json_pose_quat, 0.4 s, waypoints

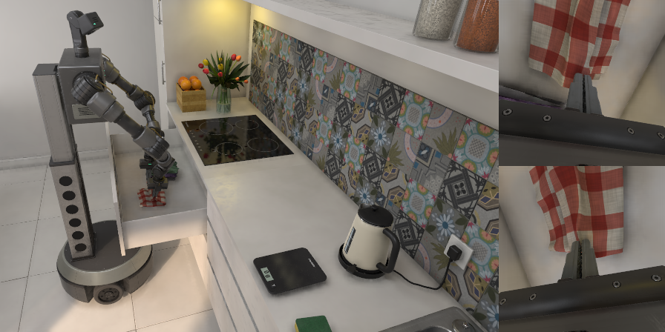R 323 -67 69, -19 26 -95, 98 5 -19, 3. L 303 92 90, -14 -10 -99, -99 -5 15, 1. Base. Camera 202 -1917 1323, 31 81 -50, 94 -32 6
{"right": {"position": [0.323, -0.067, 0.069], "rotation": [0.163, -0.689, -0.705, -0.027], "gripper": 0.003}, "left": {"position": [0.303, 0.092, 0.090], "rotation": [0.085, 0.725, -0.683, -0.018], "gripper": 0.001}, "base": [0.000, 0.000, 0.000]}

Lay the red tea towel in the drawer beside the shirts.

{"right": {"position": [0.322, -0.066, 0.093], "rotation": [0.193, -0.690, -0.697, 0.004], "gripper": 0.002}, "left": {"position": [0.307, 0.092, 0.120], "rotation": [0.063, 0.725, -0.686, 0.002], "gripper": 0.000}}
